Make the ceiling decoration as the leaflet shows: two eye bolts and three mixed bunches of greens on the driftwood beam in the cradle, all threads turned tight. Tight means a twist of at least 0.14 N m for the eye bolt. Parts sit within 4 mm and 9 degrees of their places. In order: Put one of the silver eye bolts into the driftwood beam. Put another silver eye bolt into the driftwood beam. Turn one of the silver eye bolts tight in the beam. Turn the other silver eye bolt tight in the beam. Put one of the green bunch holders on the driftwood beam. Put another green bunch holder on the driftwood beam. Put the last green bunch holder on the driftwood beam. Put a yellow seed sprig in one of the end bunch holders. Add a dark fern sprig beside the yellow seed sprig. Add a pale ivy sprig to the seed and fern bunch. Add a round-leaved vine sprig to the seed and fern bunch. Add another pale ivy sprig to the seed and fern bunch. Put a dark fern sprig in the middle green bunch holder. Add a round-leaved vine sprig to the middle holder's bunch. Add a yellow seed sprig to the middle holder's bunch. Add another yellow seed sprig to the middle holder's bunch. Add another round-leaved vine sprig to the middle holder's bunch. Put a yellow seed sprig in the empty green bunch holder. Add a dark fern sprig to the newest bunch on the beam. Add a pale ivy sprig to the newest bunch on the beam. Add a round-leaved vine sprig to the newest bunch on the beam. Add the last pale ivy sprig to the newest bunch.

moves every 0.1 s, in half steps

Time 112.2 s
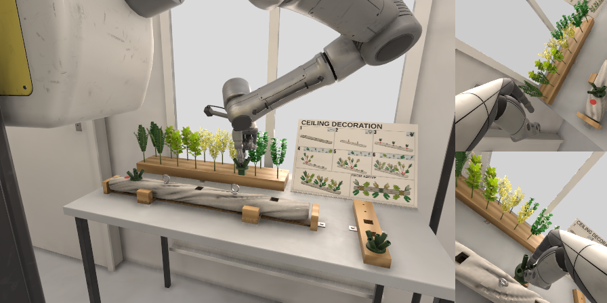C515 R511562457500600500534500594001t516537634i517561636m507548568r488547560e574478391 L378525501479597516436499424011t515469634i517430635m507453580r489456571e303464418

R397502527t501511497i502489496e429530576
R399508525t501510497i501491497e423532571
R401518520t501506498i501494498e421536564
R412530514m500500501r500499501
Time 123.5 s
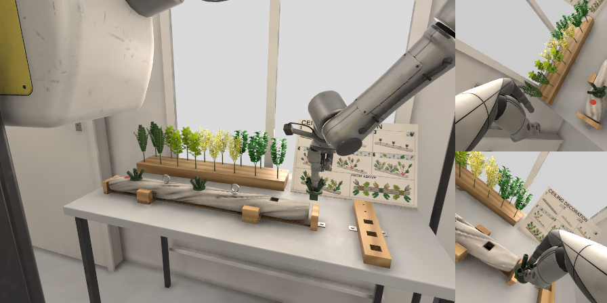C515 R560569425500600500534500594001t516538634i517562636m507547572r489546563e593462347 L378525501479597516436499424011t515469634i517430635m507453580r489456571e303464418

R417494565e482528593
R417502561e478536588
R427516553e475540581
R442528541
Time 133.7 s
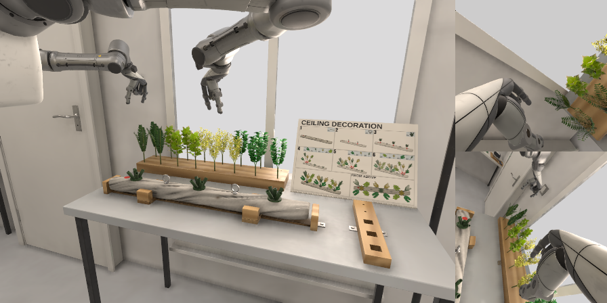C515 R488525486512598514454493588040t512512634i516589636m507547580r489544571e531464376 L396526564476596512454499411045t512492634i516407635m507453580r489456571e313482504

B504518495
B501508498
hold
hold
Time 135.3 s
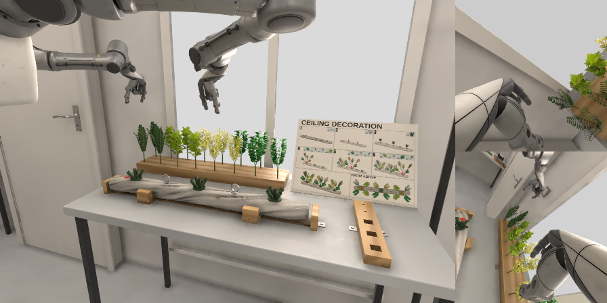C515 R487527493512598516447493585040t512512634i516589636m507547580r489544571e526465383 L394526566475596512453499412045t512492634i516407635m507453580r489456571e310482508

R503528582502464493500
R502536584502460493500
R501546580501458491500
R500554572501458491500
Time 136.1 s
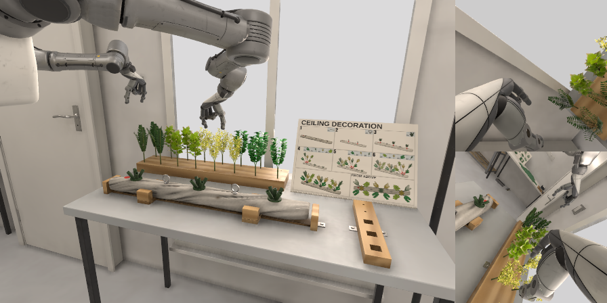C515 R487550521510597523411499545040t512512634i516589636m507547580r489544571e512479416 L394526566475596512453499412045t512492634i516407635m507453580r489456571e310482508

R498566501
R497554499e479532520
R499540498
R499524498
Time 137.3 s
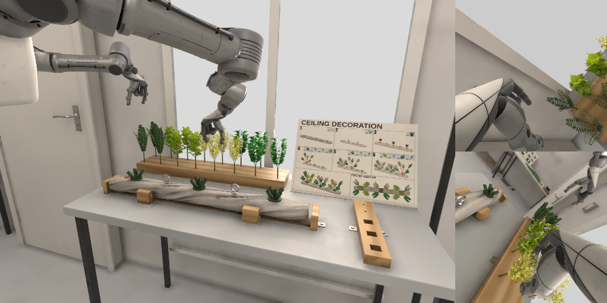C515 R487564522511597523409500542033t513517634i516586636m507547580r489544571e509487419 L396529567475596511454499411045t512492634i516407635m507453580r489456571e312483508

Ri500495500 L543554519502490499500
Rt500501500i500494500 L550566523502490499500
Rt500502500i500494500 L550572523502490499500
Rt501503500i500493500 L543574521502488499500
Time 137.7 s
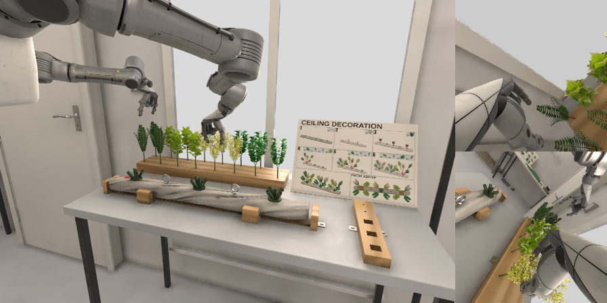C515 R488564522511597523409500542030t513518634i516580636m507547580r489544571e509487419 L407543573474596509462499408045t512492634i516407635m507453580r489456571e326490506

Rt500501500i500497500 L535576515504490499500e575532484
Rt500505499i500494498m500500499r500500499 L524572508504494499500
R497496497t501509499i501491498m500500496r500500497 L512568504502496499500
R497486497t501509499 L503564501
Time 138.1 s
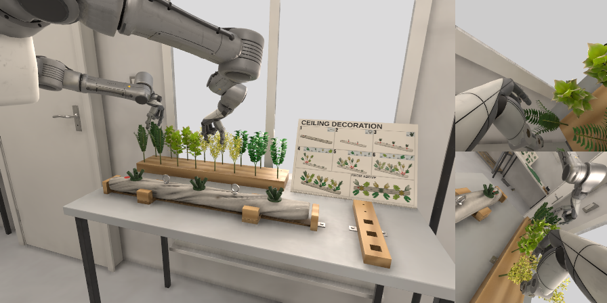C515 R487564522511597523409500542028t513518634i516578635m507547577r489544569e509487419 L412558575474596509466499406045t512492634i516407635m507453580r489456571e337497503

R497472497t501510499i501491499m500500497r500500497 L497556499
R497452497t501510499m500500497r500500497 L497542497
R496434495t501509499m500500497r500500497 L497524497
R488420489500498500500t500509498m500500497r500500497e513458495 L497510497502500499500
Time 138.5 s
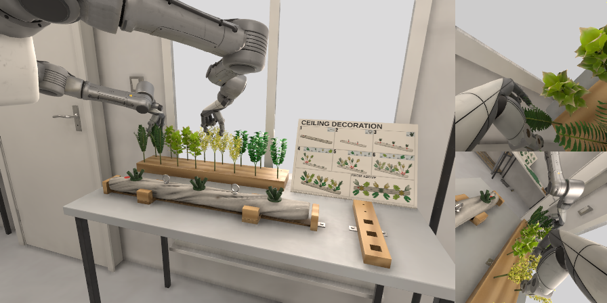C515 R487553521511597524409500542027t513519634i516577636m507547573r489544565e511482417 L412566575474596509466500406045t512492634i516407635m507453580r489456571e340501501

R478416480500496500500t500509498m500500497r500501497e516452492
R461422467500490500500t500508499m500500497r500501497
R444432454498482501500t500508499m500500497r500501497
R429444449498476501500t500508499m500501497r500501498
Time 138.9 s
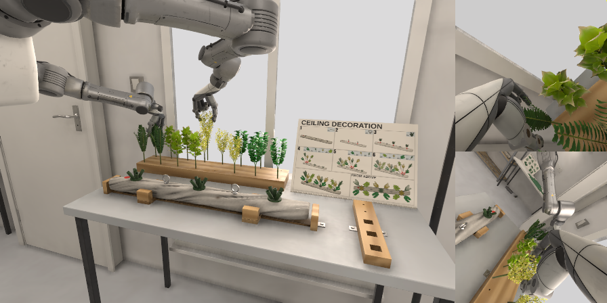C515 R478538514509596525406500534026t514520634i516577636m507547570r489545562e516472412 L412566575474596510466500406045t512492634i516407635m507453580r489456571e340502500

R422454447498470501500t500508499
R416462449500466500500t500508499r500502499e501486502
R411466451501466502500t500508499m500501499e497486510 Lr501500501
R408470454499466503500t500508499
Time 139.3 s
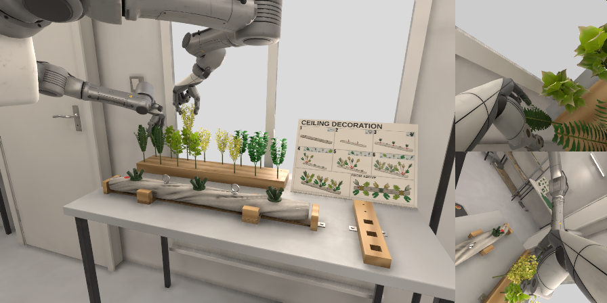C515 R463531505504596527401500514026t514520634i516577636m507548568r489547560e517468410 L412566575474596510466500406045t512492634i516407635m507453580r489457571e340502500

R406472455498466501500t500508499
R404474457498464501500t500508499 Lr500500501
R403478458498464501500t500508499
R399482461498466501500t500508499e477500542
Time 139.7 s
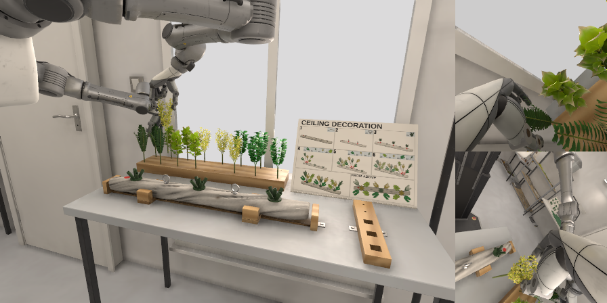C515 R442526495497596526401500486026t514520634i516577636m507549568r489547560e515467415 L412566575474596510466500406045t512492634i516407635m507453580r490457572e340502500

R400486463498468501500t500508499e473500545
R403496464498472501500t500506499i501494498e470510547
R407508465500476500500t499505500m500499501e469516545 Lr499499500
R422524472501484502500t499503500i500497500m500499503r500499502e471524538
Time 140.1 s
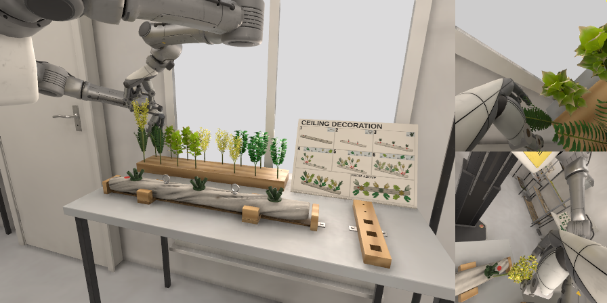C515 R422526488492597525406501467026t514520634i517576635m507548568r489547560e510468423 L411566575474596510466500406045t512492634i516407635m507453580r489457571e340502500

R442536480t499504500i500497500m500499504r500498503e476530528 L497500499
R466536488t499506499i500496500e484524516
R485526493500498500500t499504499e492520507
R494514496t499503499i500496499m500500501r500500501e495514504
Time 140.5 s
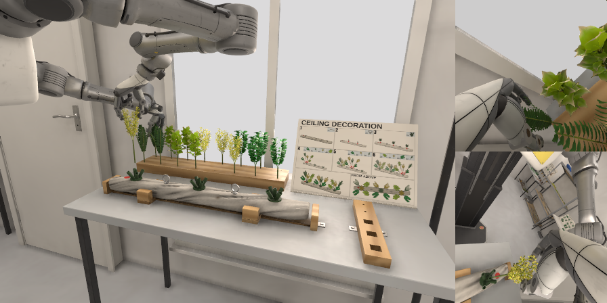C515 R416533485491597524406500465026t514520634i516577636m507548572r489545563e506472427 L412566575474596510466501406045t512492634i516407635m507453580r489457571e340502500

Rt499503499r500500502e497506503
Rt499504499m500500501 Lr501499501
Rt499505500
Rt499506500
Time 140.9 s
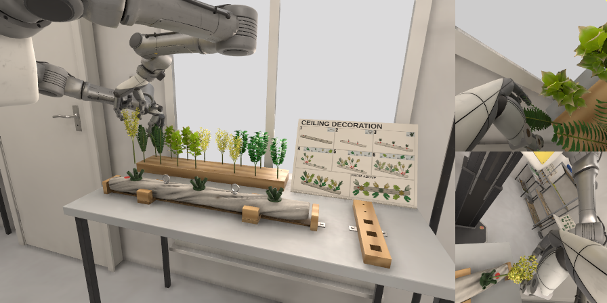C515 R416533486491597524406500465026t514520634i516577635m507548573r489545565e506472427 L412566575474596510466500406045t512492634i516407635m507453580r489456571e340502500

Rt499506499i501495499m500500499r500500499 Lr500500501
Rt499507499i501494499r500500498
Rt499507499i501492499m500500497r500501497
Rt499508499
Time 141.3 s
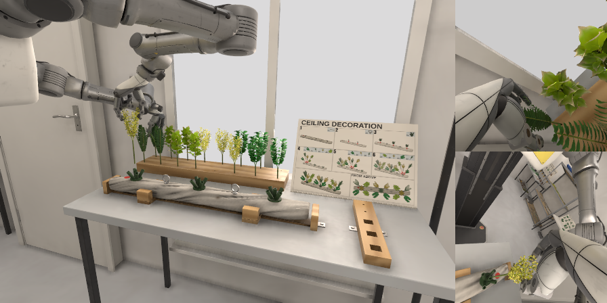C515 R416533486491597524406500465026t514520634i516576635m507548570r489546563e506472427 L412566575474596510466500406045t512492634i516407635m507453580r489457572e340502500

R498504501t499509499i501491499m500501497r500501498 Lt500498500i500504500
R496514501t499510499r500501498 Lt501497500i500505500r499500500
R496520501t499507499i501494499r500500499 Li500505500r500500499
R498522501t499504499i501496499m500499502r500499501 Lt501497500i500505500r500499500
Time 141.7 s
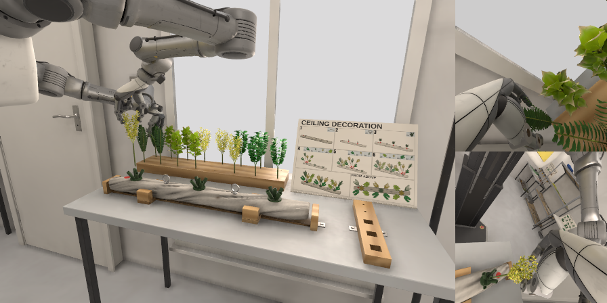C515 R415536486491597524406500465026t514521634i516576636m507549568r489546561e506474427 L412566575474596510466500406040t512489634i516412635m507453580r489457571e340502500

R499520498t499504499m500499503r500499503 Li500505500r500499500
R499520498t498504499m500499504r500499503 Lt500498500i500505500r500500501
R497520499t499505499r500499503 Lt500498500i500499500
R497522499t499505499i500495499 Lt500498500i500499500
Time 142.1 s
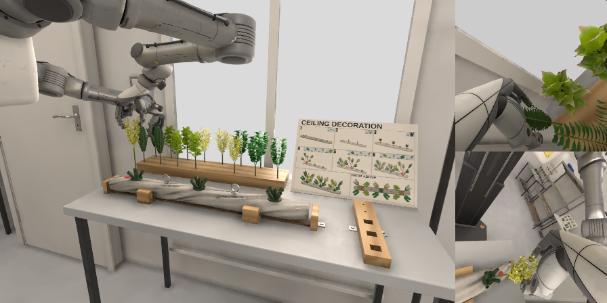C515 R416541486491597524406500465026t514520634i517576635m507547572r489545564e505477427 L412566575474596510466500406037t512487634i516413635m507453580r489457571e340502500

R497524497t499506499i500494499 Lt500497500
R497524497t499507499i500493499m500500499r500501499
R497518499t499508499r500501498 Lt500498500
R499508498t499509499i501492499m500501498 Lt500498500
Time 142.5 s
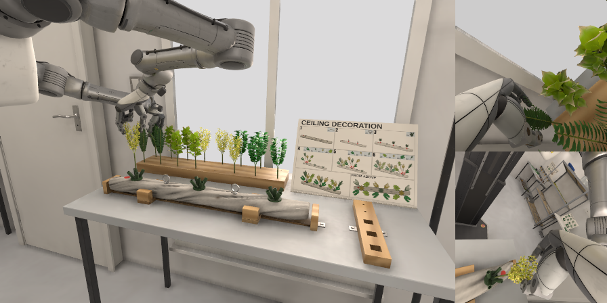C515 R415545486491597524406500465025t514520634i516576635m507548572r489545563e505480427 L412566575474596510466500406035t513484634i516412635m507453580r489457571e340502500

R499502498t499508499i501493499m500501497r500501498 Lt500498500
Rt499505500i501495499m500500499r500500499 Lt500498500
Rt499504500m500499501r500500501 Lt500502500i500501500
Rt498504499m500499503r500499502 Lt500497500i500505500m500500499r500499499
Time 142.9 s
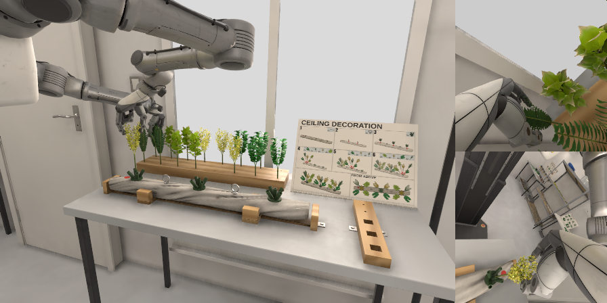C515 R416546486491597524406500465026t514520634i517576635m507548570r489546563e505480427 L412566575474596510466500406035t513484634i516412635m507453580r489457571e340502500

Rt498505499i500496499 Lt500493499i501509499m500500496r500500497
R498498501t498506499r500499501 Lt500493499r500500497
Rt498506499m500500501 Lt500492499i500509499m500500496r500500497
Rt499506499r500500501 L497498497t500492499m500500497r500500497
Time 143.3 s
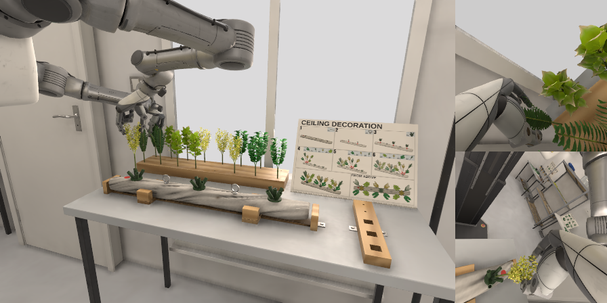C515 R416546487491597524406500465025t514520634i516576635m507547573r489545564e505480427 L411567575474596510466500406032t513483634i516415635m507453575r489457567e340502500

Rt499506499i501494499 Lt500492499m500500497r500500497
Rt498507499i501493499m500500499r500500499 Lt500492499m500500497r500499497
Rt499505499i501494499r500500499 L497496497
Rt500502500i500498500 L497486497t500493499m500500497r500499497
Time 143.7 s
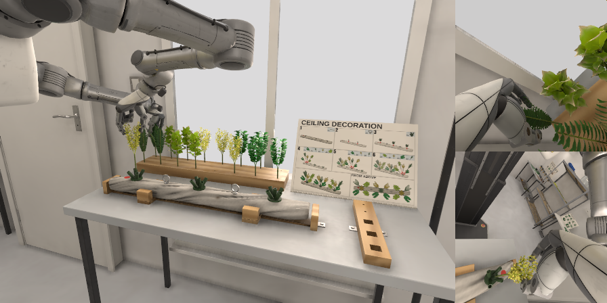C515 R416546486491597524406500465025t514520634i516576635m507547572r489545564e505480427 L411566575474596510466500406031t513482634i516415635m507453572r489456564e340502500

Rt500499500i500501500m500500501r500500501 L497470499t500493499m500500497r500499497
L497446499t500493499e498472513
R499496496t500499500i500501500 L499424496t500493499m500499498r500499498e493460517
R499484496t500499500i500501500 L499404496t500492499i501509499r500498499
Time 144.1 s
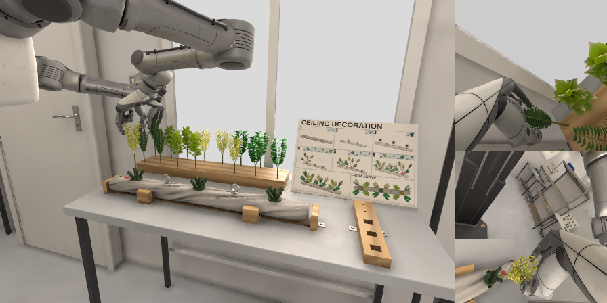C515 R415545486491597524406500465028t513519634i516578635m507547573r489545565e505480427 L411554575474596510466501406031t513481634i516416635m507453569r489455561e337497503

R499468498500502500500t500497500i500504500 L499394496497502499500t500492499m500499499
R502444499500504500500t499493500i500510500m500500502r500499502 L497390492494506496500t499492499m500499499
R504420499500508500500t498490500i500513500m500500504r500499504e510452499 L494388489491508493500t500492499e480442522
R510406505500520500500t498490500i500512500m500500505r500499505e516438492 L493388481486514490500t500492499
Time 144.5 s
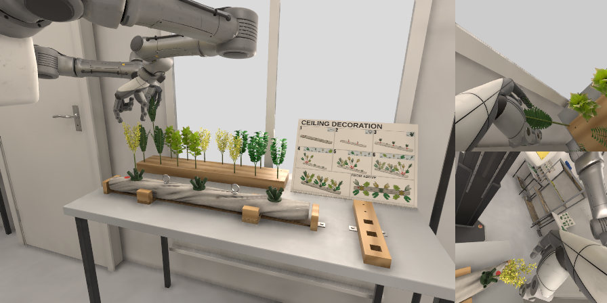C515 R416535487492597524405500468038t512512634i516587636m507547575r489544567e506474427 L411535574477597508463499407031t513481634i516417635m507451568r489453560e331486507

R520402510500530500500t499491500i500510500m500500504 L489392470483520487500t500492499
R536404517500538500500t499495500m499500503r500500502 L483408451480522484500t499492499
R548410523500540500500t500499500r500500501 L477428434477524483500t499492499
R559416530500542500500r500500501 L473460416477524483500t499492499
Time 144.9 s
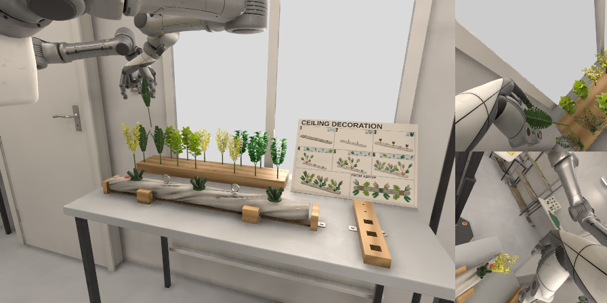C515 R425513491499597526400500497051t511505634i516597636m506547580r489543571e511461421 L408514562490599496446491416031t513481634i516417635m507451568r489453560e319478509

R567422534500544500500t500501500 L471490404477524483500t499492499
R572428536500544500500 L471518400477524483500t499492499
R575436539500542500500e512456473 L474536401474526481500t499492499
R580444542502542499500 L477552404474524481500t499492499
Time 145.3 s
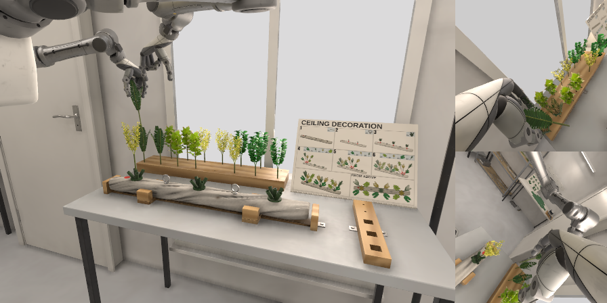C515 R441498500507597525404499528051t511505634i516597636m506547580r489543571e515451414 L403519541501598482431487429031t513481634i516417635m507451568r489453560e303484506

R585452544502542499500 L481562409477522483500t499492499e446548472
R590464545499542498500 L486572412483518487500t499492499e457546473
R592470546499544498500 L492576416487514492500t499492499e467552471
R595482547502544499500 L499578424492508494500t499492499
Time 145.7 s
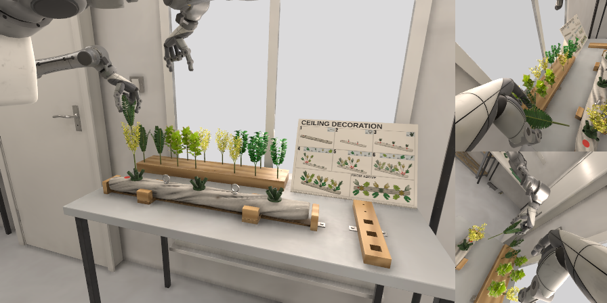C515 R460491510514597521418500557051t511505634i516597636m506547580r489543571e517446410 L401533524506596471422486439030t513481634i516417635m507451568r489453560e293494500

R598494549502544499500 L503572435t499492499
R598508549501544497500 L507554453497500499500t499492499
R593520548501542497500 L505534471t499492499
R590534545501542497500 L502514489t499492499
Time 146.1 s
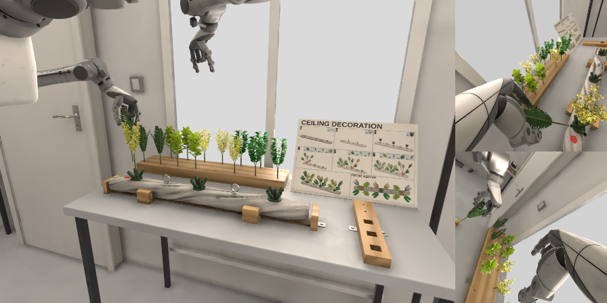C515 R481493520520597515439500579051t511505634i516597636m506547580r489543571e517447410 L402544515507595470422486439030t513481634i516417635m507451568r489453560e292503496

R585544542501542497500 L501504496t498492499
R578556541501542497500 L499498498t498492499
R573566538501542497500e488534527 Lt498493499
R565578534501544497500 Lt498493499
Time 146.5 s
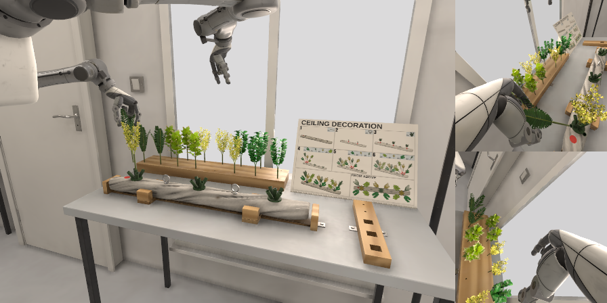C515 R498505529524597508466501594051t511505634i516597636m506547580r489543571e515453414 L402544515507595470422486439030t513481634i516418635m507451568r489453560e292504496

R561584529501544497500 Lt498493499
R552594526501542497500 Lt498491499i501508499
R547598524501542497500 Lt498491499
R539602520501542497500 Lt498491499
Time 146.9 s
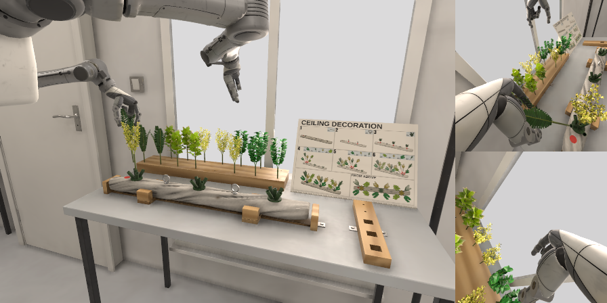C515 R510524534525597500497501600051t511505634i516597636m506547580r489543571e512464420 L402544515507595470422486439030t514480634i516418635m507451568r489453560e292503496

R533604516501542497500 Lt498492499
R525606512501542497500 Lt498492499
R518606510501540497500e453570542 Lt498492499
R509602507501532497500e452566538 Lt498492499
